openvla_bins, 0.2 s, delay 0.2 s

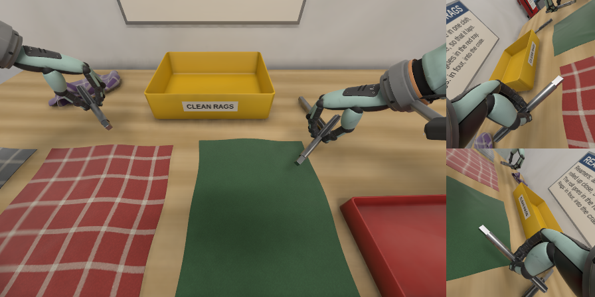R 190 -27 318, 0 63 77, -70 -55 45, 8, tips 12 26 104, 15 47 105, 4 47 104. L -277 -97 342, 0 63 78, -72 54 -44, 11, tips 12 -26 104, 16 -49 105, 3 -50 104. Base. Head 0 28. Camera 297, 0 -63 -77

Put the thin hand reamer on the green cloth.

111 136 124 126 143 148 0 128 128 128 128 128 128 128 128 128 137 136 122 129 116 115 1 128 128 128 128 128 128 128 128 128 128 128 128 128 128
